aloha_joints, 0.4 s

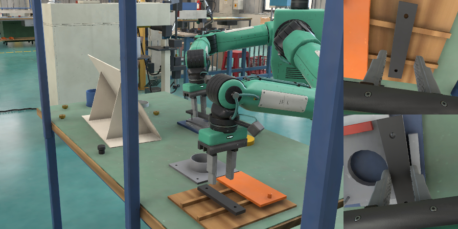R joints 81 -16 -93 81 -94 87 -41, 400 249 847, -9 0 -100, 67 74 -6, 29. L joints -48 61 66 84 69 -101 -78, 238 828 861, 1 0 -100, 70 72 1, 42. Torso joints 574. Base. Camera 139 1688 1262, 24 -93 -28, -97 -25 1
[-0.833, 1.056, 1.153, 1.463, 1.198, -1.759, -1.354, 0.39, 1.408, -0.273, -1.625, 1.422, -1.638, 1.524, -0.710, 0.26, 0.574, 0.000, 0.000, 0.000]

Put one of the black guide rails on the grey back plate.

[-0.833, 1.056, 1.153, 1.463, 1.198, -1.759, -1.354, 0.39, 1.397, -0.273, -1.637, 1.419, -1.648, 1.512, -0.711, 0.00, 0.574, 0.000, 0.000, 0.000]
